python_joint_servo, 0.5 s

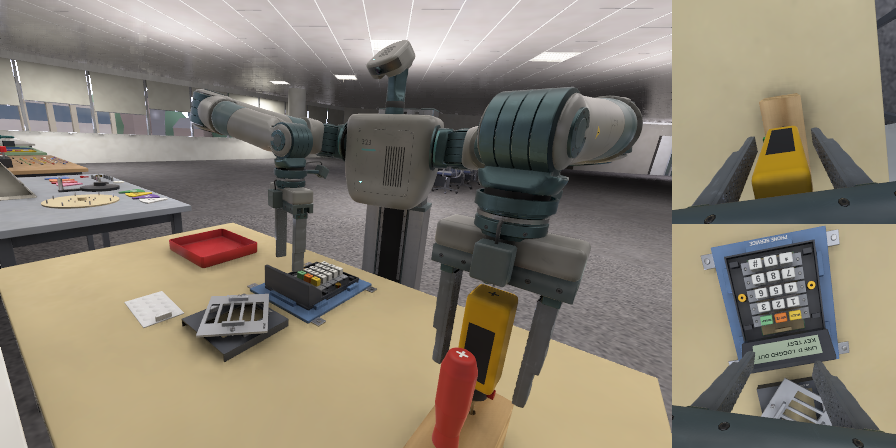R joints 100 22 -103 104 -84 79 -69, 566 -44 103, 1 0 -100, 49 87 1, 82. L joints 99 36 -103 60 100 -87 8, 761 365 131, 0 0 -100, 25 97 0, 77. Torso joints 642. Base. Camera 1103 350 376, -85 -44 -27, -47 88 5
right.servo_j([1.754, 0.376, -1.794, 1.824, -1.458, 1.377, -1.207])
right.gripper.move(0.082)
left.servo_j([1.726, 0.625, -1.801, 1.041, 1.749, -1.513, 0.145])
left.gripper.move(0.077)
torso.move(0.642)
base.move(0.000, 0.000, 0.000)

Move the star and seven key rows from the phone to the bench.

right.servo_j([1.737, 0.318, -1.797, 2.140, -1.533, 1.341, -1.098])
left.servo_j([1.725, 0.625, -1.801, 1.040, 1.748, -1.512, 0.145])
